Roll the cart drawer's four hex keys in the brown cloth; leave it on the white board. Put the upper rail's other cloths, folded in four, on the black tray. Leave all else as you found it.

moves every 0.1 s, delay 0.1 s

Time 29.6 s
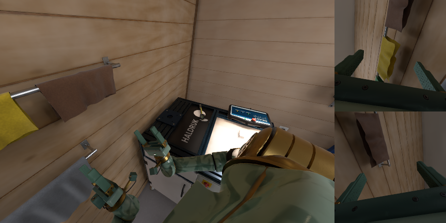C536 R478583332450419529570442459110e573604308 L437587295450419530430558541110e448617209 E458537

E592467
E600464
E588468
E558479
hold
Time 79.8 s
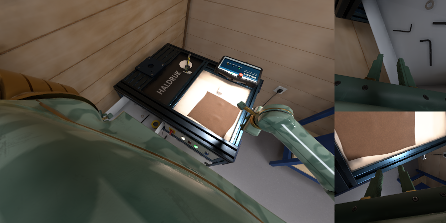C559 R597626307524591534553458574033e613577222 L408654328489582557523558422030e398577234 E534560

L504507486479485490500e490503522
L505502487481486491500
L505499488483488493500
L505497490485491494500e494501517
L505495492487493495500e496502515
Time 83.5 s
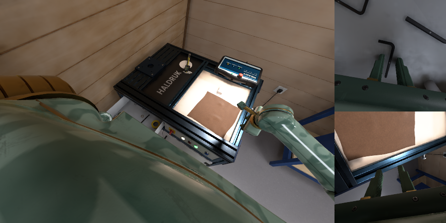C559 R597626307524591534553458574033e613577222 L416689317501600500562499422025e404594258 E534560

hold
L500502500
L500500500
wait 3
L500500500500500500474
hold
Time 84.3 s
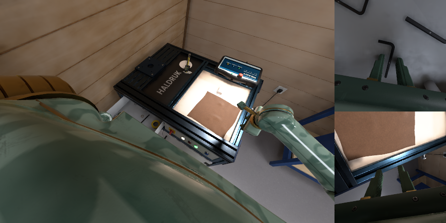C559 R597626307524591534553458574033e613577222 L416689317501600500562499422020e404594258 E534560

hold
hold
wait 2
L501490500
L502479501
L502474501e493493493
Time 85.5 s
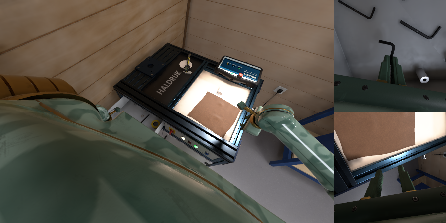C559 R597626307524591534553458574033e613577222 L417674318500600500562500422004e398588254 E534560

L501485501
hold
L500500500
hold
L503497500500501500500
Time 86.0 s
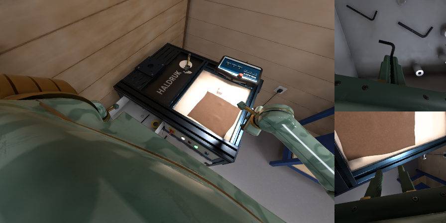C559 R597626307524591534553458574033e613577222 L418666318501600499562499422004e396586254 E534560

L515486503500506500500
L527474505500511500500e496498510
L533469506500513500500e496498515
L534468507500514500500e494498521
L534468507500514500500e494498527
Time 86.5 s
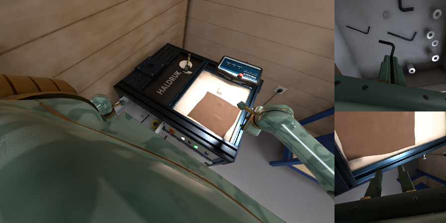C559 R597626307524591534553458574033e613577222 L428657320500600500551500414004e394585258 E534560

L535470506499514499500e495499531
L539479504499514499500e502504533
L543489503499513500500e509510534
L545492502500512500500e515513535
L545493502500512499500e519514533
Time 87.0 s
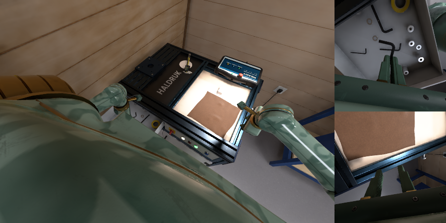C559 R597626307525591534553458574033e613577222 L451643323500600500524500403004e395587274 E534560

L545493502500512499500e524515532
L545493502500512499500e528516531
L545493501500512499500e532516529
L545492501499512499500e535515527
L545492502499512499500e538513525
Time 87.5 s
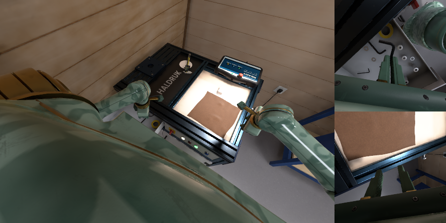C559 R597626307525591534553458574033e613577222 L476639323500600500501500400004e409595292 E534560

L545494502500511500500e540511523
L545496500500511500500e541511518
L544499499500510499500e540509514
L544501499500510499500e536502518
L544501499500510499500e537500516
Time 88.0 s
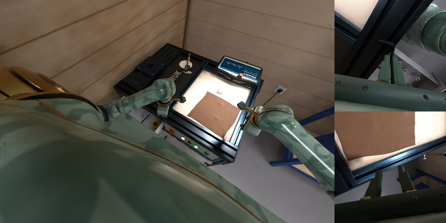C559 R597626307525591534553458574033e613577222 L501638324500600499480499402004e431601304 E534560

L544501499500509499500e540503508
L544501499500509499500e541504503
L544501498500510499500e541502500
L543501498500510499500e541499499
L543501499501509499500e540497498
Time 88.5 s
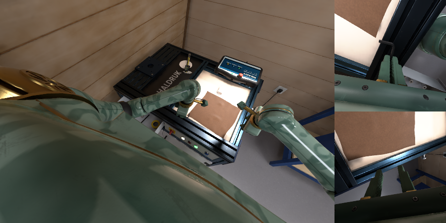C559 R597626307525591534553458574033e613577222 L525638323500600499461499408004e454602309 E534560

L544502499501509499500
L544502499500509499500
L542502499500509499500
L536505499500508499500
L530509499500506498500
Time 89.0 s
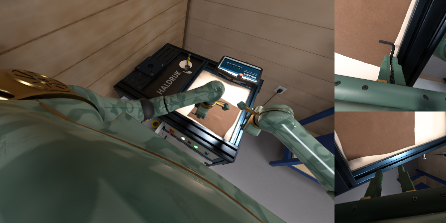C559 R597626307524591534553458574033e613577222 L549640323499600500445499416004e477597309 E534560

L528511499500505498500
L527511498500505499500
L527511498500504499500
L525511499500504499500
L515511499
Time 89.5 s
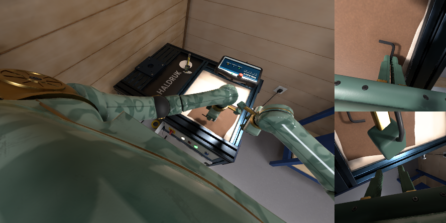C559 R597626307525591534553458574033e613577222 L563645322499600499438499421004e492590307 E534560

L505511499
L500511499
L499510500500500499500
L499506500
hold
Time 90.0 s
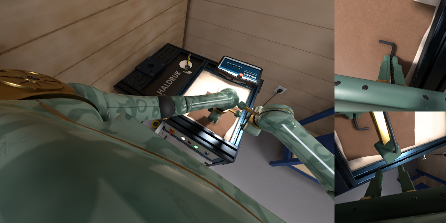C559 R597626307524591534553458574033e613577222 L567651322500600500436500423004e496587306 E534560

hold
hold
L500498500
L500496500
hold
hold
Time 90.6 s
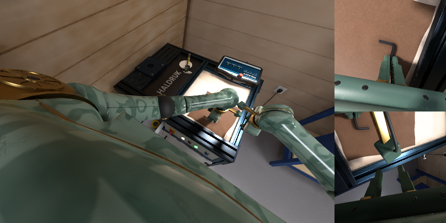C559 R597626307524591534553458574033e613577222 L567650322501600500437500423004e496587306 E534560

hold
L500499499500500500510
L500499499500500500503
L500499499500500500504
hold
hold
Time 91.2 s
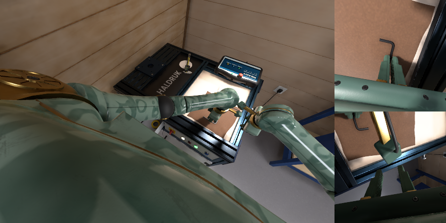C559 R597626307524591534553458574033e613577222 L567650322500600500437500423009e496587306 E534560

hold
L499500500500500500506
hold
L499496500
L497490501
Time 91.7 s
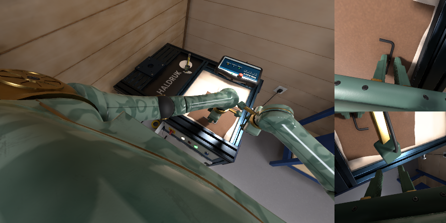C559 R597626307524591534553458574033e613577222 L567650322500600500437500423016e496588306 E534560

L496486501500500500505
L496485500
L495486501
L495486501
L497489501
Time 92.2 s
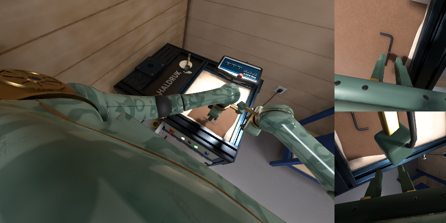C559 R597626307524591534553458574033e613577222 L565643323501600500437500423021e493589307 E534560

L499495500
L499498500500500500503
hold
hold
hold
hold
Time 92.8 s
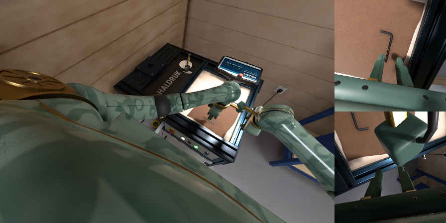C559 R597626307524591534553458574033e613577222 L564640323501600499436500423024e492589308 E534560

L482499500500501500500
L463499501500502500500
L454499501500503500500
L454499501500503501500
L456499501500503501500
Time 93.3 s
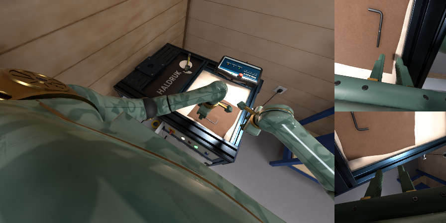C559 R597626307524591534553458574033e614577222 L549640323501600500434501425024e480596309 E534560

L456499501500503501500
L455499502500503501500
L455499502499503501500
L455499501499503501500
L455499501500503501500e458500499
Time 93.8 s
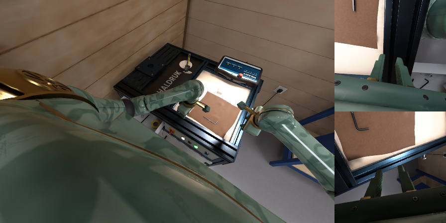C559 R597626307524591534553458574033e613577222 L527639324501600500430501428024e457600311 E534560

L456499501500503501500e458498497
L456499501500503501500e458495497
L455502499499504501500e457493495
L455505497499505501500e456492491
L456506497500506501500e457490489
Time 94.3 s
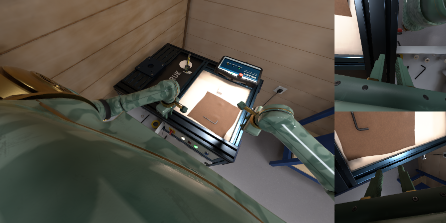C559 R597626307524591534553458574033e613577222 L500640325500600500426500433024e433598310 E534560

L457507497500506500500e458487488
L457507497500505500500e458484487
L457506497500505501500e459480487
L457506496500506501500e461476487
L457507496500506500500e462472487
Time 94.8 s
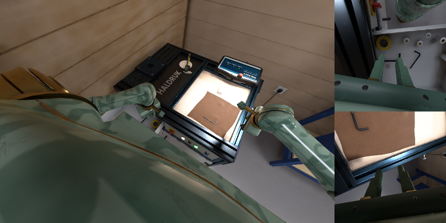C559 R597626307524591534553458574033e613577222 L476643323500600500419500441024e409590303 E534560

L457507497500505500500e463469488
L458507497500505500500e468469489
L464514495500505501500
L471522493500504501500
L475526492500504500500
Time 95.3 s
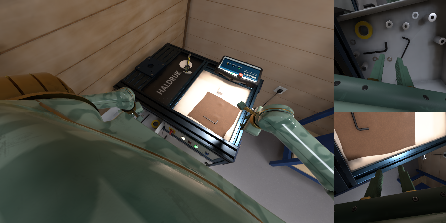C559 R597626307524591534553458574033e614577222 L455650321500600500414500450024e391575296 E534560

L475526492500504500500
L475526491500504500500
L476525492500503500500e495499485
L483523495
L492522497
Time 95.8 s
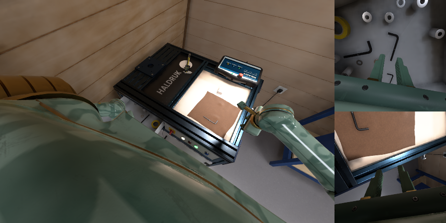C559 R597626307524591534553458574033e614577222 L441664317501600499410500456024e386572288 E534560

L496522499
L496522500
L496522499
L496520498
L498511499
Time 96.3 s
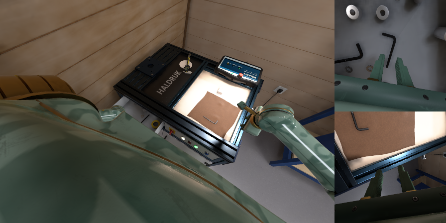C559 R597626307524591534553458574033e614577222 L439677316500600499410500455024e389578285 E534560

hold
L499500500
hold
L500501500500501501500
L499507500
L499514500500501500500e507510495
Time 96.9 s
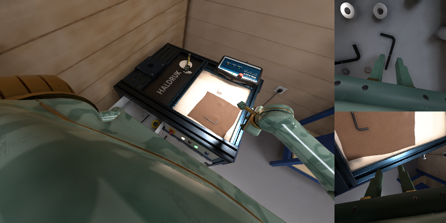C559 R597626307524591534553458574033e614577222 L439679316500600500410500456024e391580284 E534560

L499518500
L499517499500502500500
L499511500
L499506500
L500504500
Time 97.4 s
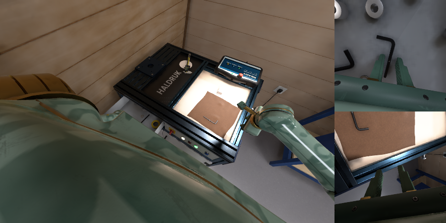C559 R597626307524591534553458574033e613577222 L438687316500600499409500458024e394585283 E534560

L500503500
L500502500
hold
hold
L500501500500500500476
hold
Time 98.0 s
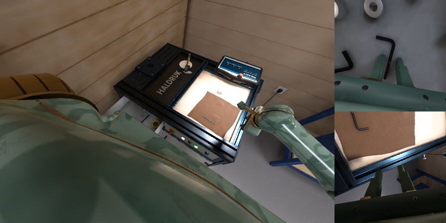C559 R597626307524591534553458574033e613577222 L438688317500600500409500458024e395586283 E534560

L500500500
L500500500500500500504
hold
L500500500
hold
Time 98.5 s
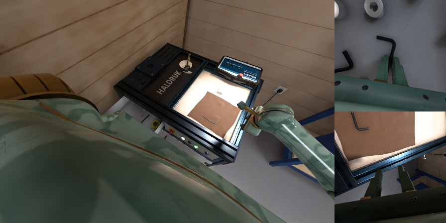C559 R597626307524591534553458574033e613577222 L438688317500600500409500458010e395586283 E534560

L500499500500500500490
L500491500
L501479500
L502471500
L502469500
L502469500e488482505
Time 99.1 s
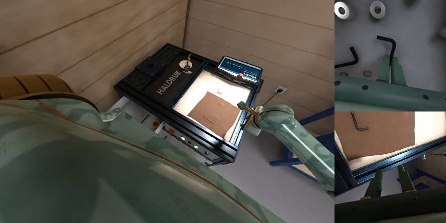C559 R597626307524591534553458574033e613577222 L438680317500600500409500458006e391581284 E534560

L502470500500500500500
L502470500
L502469500
L510471502500498500500
L521474504500496500500
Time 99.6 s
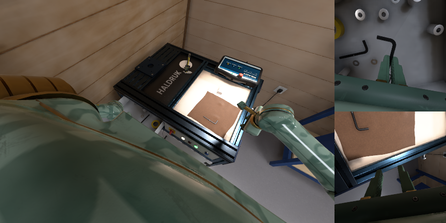C559 R597626307524591534553458574033e613577222 L439663317500600500409500458006e385569289 E534560

L529475505500495500500
L532475505500495500500e511513511
L532475505500496500500e514516512
L532476506500496500500e516516514
L536481505500495500500e523523515
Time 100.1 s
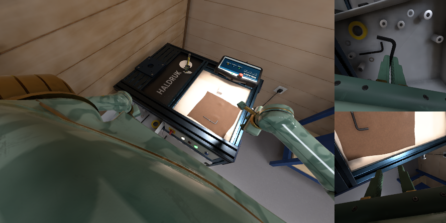C559 R597626307525591534553458574033e613577222 L454649319500600501413500451006e389573295 E534560

L544487504499494500500e533533514
L549491503500494500500e541536514
L550492503500494499500e545532515
L550492503500494499500e547528515
L550492503500494499500e549523515
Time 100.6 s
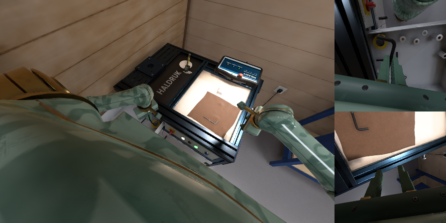C559 R597626307524591534553458574033e613577222 L478642321500600500418500442006e408590303 E534560

L550492503500495499500e550517515
L550492503500495499500e551513514
L548495502500494500500e549510510
L545499500500495500500
L543501499501496499500
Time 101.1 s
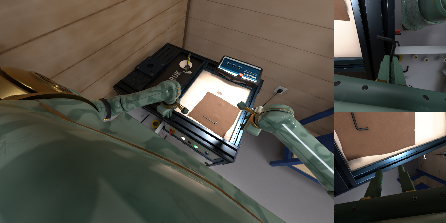C559 R597626307525591534553458574033e613577222 L506638323500600500425499434006e436599311 E534560

L542502499501496499500
L542503498500495499500
L542503498500495499500e542501494
L542502499500496499500e542499493
L542502499500496499500
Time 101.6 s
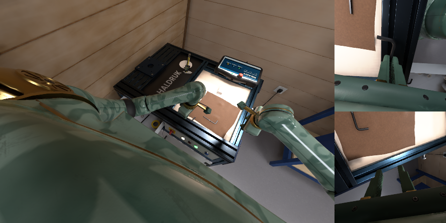C560 R597626307525591534553458574033e613577222 L530640322499600500431499428006e460600311 E534560

L543503498501496499500
L543503498501496499500
L536504499500497499500
L527507498500498499500
L521509498
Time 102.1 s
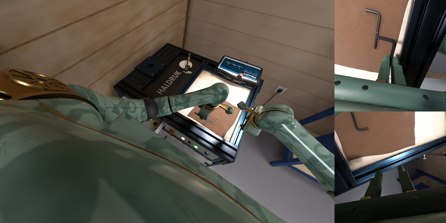C559 R597626307524591534553458574033e613577222 L551641322499600500436499423006e482595308 E534560

L519510498
L519510498
L520510498
L514510499
L505509499
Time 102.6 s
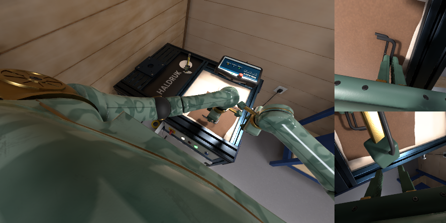C559 R597626307524591534553458574033e613577222 L565646320499600500437499423006e494589306 E534560

L500508500
L499508500500500499500
L499506500
hold
hold
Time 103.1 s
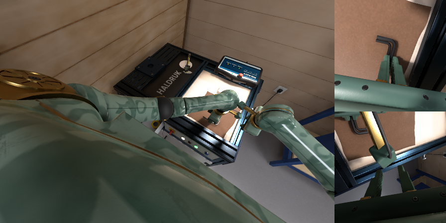C559 R597626307524591534553458574033e613577222 L566650320500600500437500423006e495589305 E534560

hold
hold
L500500499500500500510
L500500499500500500505
hold
hold
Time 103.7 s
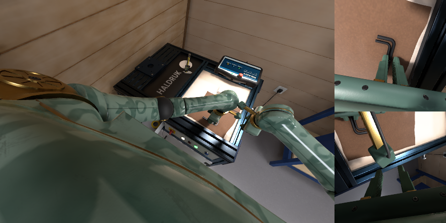C559 R597626307524591534553458574033e613577222 L566651320500600500437500423011e495589305 E534560

L500499500500500500505
hold
L500500500500500500504
L498494501
L496484502500500500504
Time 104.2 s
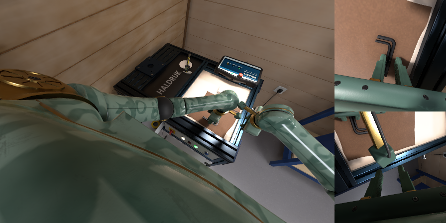C559 R597626307524591534553458574033e613577222 L566650320500600500437500423019e495589305 E534560

L495479502
L494479502
L496484502
L498493501
hold
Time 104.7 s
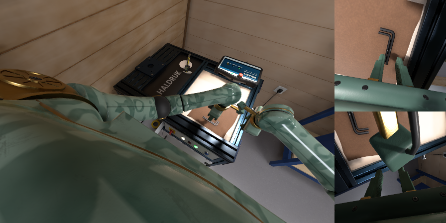C559 R597626307524591534553458574033e613577222 L564641321500600500437500423023e493590307 E534560

hold
L497500499
L480499500500501500500
L461498502500503500500
L452498503500503500500
L450498503500503500500
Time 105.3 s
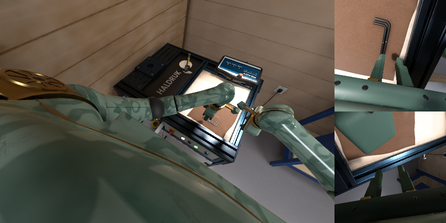C559 R597626307524591534553458574033e613577222 L555640322500600500435501424023e484594308 E534560

L451498503500503501500
L452498503499503501500
L452498503499503501500
L451498503500503501500
L451499503500503501500e455500500
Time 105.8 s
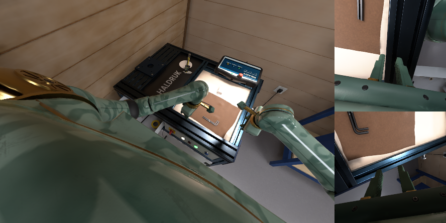C559 R597626307524591534553458574033e613577222 L529639324501600500431501428023e459600311 E534560

L451499503499502501500e455498498
L451498503499502501500e454494499
L451498503500503501500e453491498
L450501504500505501500e452489494
L449504504500505501500e451486490
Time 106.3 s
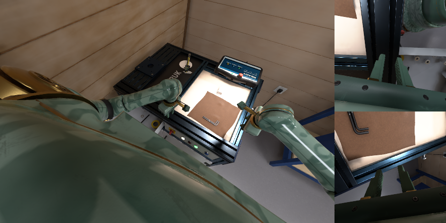C559 R597626307524591534553458574033e613577222 L502638326501600501428501431023e433598310 E534560

L448506504500505501500e451482487
L448506505499506501500e453479486
L449505505499506500500e455475486
L449505505500505500500e456471486
L449505505500505501500e460469485
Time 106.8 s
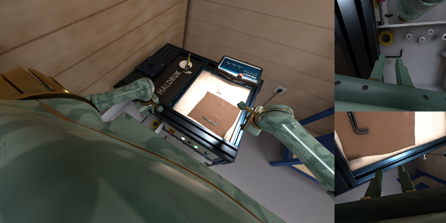C559 R597626307524591534553458574033e613577222 L477641328500600500421500438023e406588303 E534560

L449505505500506501500e465468484
L449505505500506500500e468468482
L451506506500506500500e474473480
L459511509500505501500
L468516512500504501500
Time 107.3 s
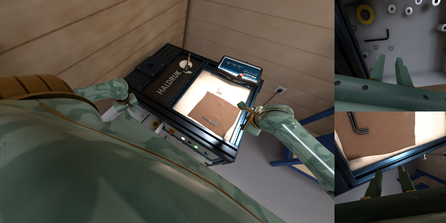C559 R597626307524591534553458574033e614577222 L446644332501600500415501448023e387571293 E534560

L473518514500504501500
L473518514501505501500
L473517514501505500500e501505494
L473517513500504500500e502506496
L473518513500504501500e503505499
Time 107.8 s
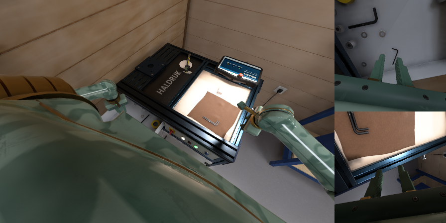C560 R597626307524591534553458574033e613577222 L431653339500600500411500455023e386571289 E534560

L475518513501504501500e504506500
L483521509e506510500
L491524505500501500500e509515500
L495525503
L496525503
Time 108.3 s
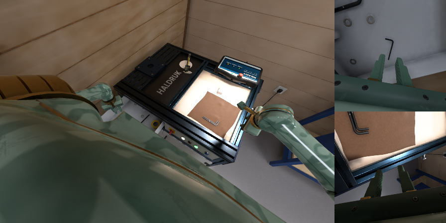C559 R597626307524591534553458574033e614577222 L419666345500600500408500460023e389576289 E534560

L496525503
L496523502
L497514501
hold
hold
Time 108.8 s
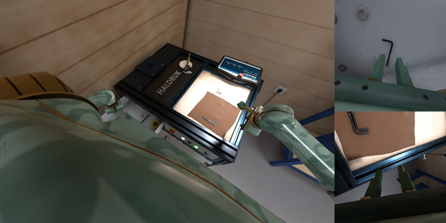C559 R597626307524591534553458574033e613577222 L417678347500600500408500461023e395583290 E534560

hold
hold
hold
L499508500
L499516501
L500519502
